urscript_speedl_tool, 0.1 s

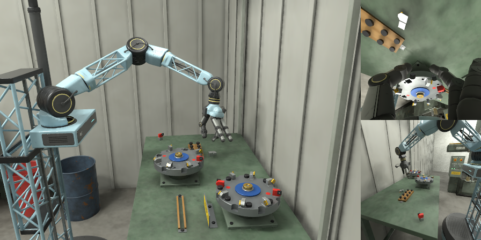R 139 581 1509, -15 98 -15, 63 -3 -78, 44, tips 0 -35 175, 30 123 159, 0 33 178, -30 125 157. Base. Camera 1595, -1 31 95, 100 3 0

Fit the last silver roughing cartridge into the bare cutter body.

speedl(in_tool([0.207, -0.151, 0.063, 0.16, -0.28, 0.65]), a=5)
rq_move(181)
set_thumb([0.000, 0.000, 0.000])
set_index([0.000, 0.000, 0.000])
set_middle([0.000, 0.000, 0.000])
set_ring([0.000, 0.000, 0.000])
set_base([0.000, 0.000, 0.00])
